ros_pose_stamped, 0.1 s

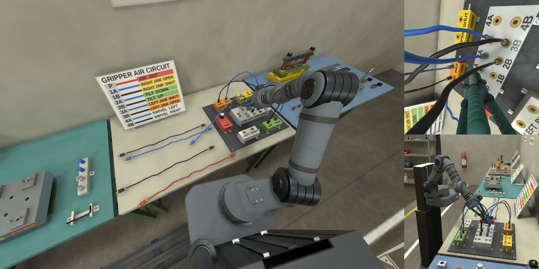R 589 -260 120, 66 8 -75, -26 -91 -32, 12. Base. Head -13 55. Camera 10 153 709, 56 -13 -82, -22 -98 0
pose: {position: {x: 0.5892, y: -0.2596, z: 0.1196}, orientation: {x: -0.917, y: 0.181, z: -0.338, w: 0.109}}
gripper: {position: 0.0120}
base: {forward: 0.0000, left: 0.0000, turn_left: 0.000}
head: {pan: -0.221, tilt: 0.961}

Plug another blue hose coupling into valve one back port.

pose: {position: {x: 0.5887, y: -0.2593, z: 0.1196}, orientation: {x: -0.917, y: 0.180, z: -0.338, w: 0.110}}
gripper: {position: 0.0000}
base: {forward: 0.0000, left: 0.0002, turn_left: 0.000}
